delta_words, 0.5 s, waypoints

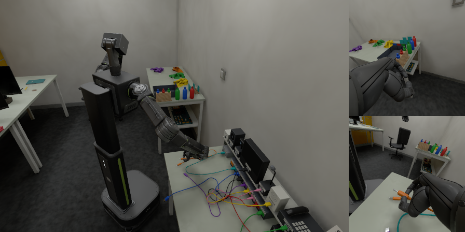R 68 906 891, -43 90 -4, -15 -3 99, 1, tips 18 29 91, 15 47 93, 5 38 52, -9 36 47, -18 35 42. L -368 718 1595, 41 87 -28, -56 -1 -83, 4, tips 15 -27 91, 15 -51 92, 6 -36 62, -8 -34 56, -18 -33 50. Base. Camera 980, 0 53 85, 100 -1 0

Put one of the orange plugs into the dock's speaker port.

R right 4 up 56 away 8 tipnear 2 cw 35 tipleft 1 close 1t501526480i506476478m500500499r500500500l500500501 L away 1 B500500500
